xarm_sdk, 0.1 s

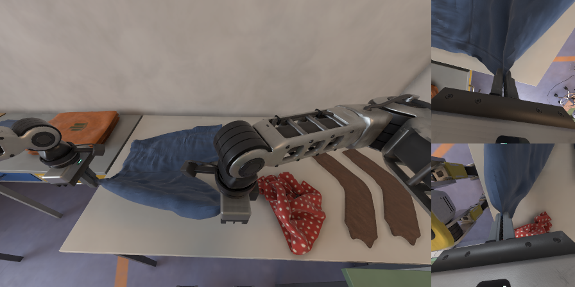R 256 -33 987, 0 0 -100, 100 -2 0, 4. L 362 391 917, 0 0 -100, -100 -4 0, 5. Base. Head 0 46. Camera 121 0 1345, 70 0 -72, 0 -100 0
right.set_servo_cartesian([255.6, -32.7, 986.8, 179.9, -0.1, 88.8])
right.set_gripper_position(28)
left.set_servo_cartesian([362.0, 391.3, 917.2, -179.8, -0.2, -88.0])
left.set_gripper_position(36)
base.move(0.0, 0.0, 0.0)
head.move(0.1, 45.9)

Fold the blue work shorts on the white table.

right.set_servo_cartesian([255.6, -37.6, 986.8, 179.9, 0.4, 87.8])
right.set_gripper_position(0)
left.set_servo_cartesian([369.0, 384.3, 917.2, -179.8, -0.2, -89.5])
left.set_gripper_position(18)
base.move(0.0, 0.0, 1.5)
